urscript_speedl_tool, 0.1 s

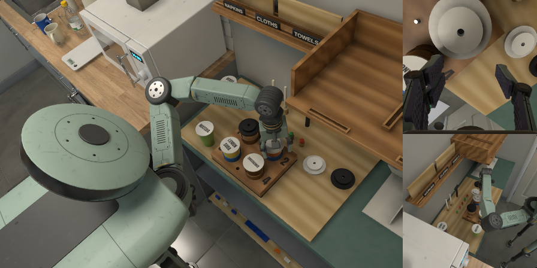R 60 970 608, 6 100 -4, 100 -6 -1, 70. Base. Camera 1128, -17 79 58, 98 21 0

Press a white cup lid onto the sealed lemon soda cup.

speedl(in_tool([-0.061, 0.122, 0.109, -0.02, 0.02, -0.08]), a=5)
rq_move(106)
set_base([0.000, 0.000, 0.00])
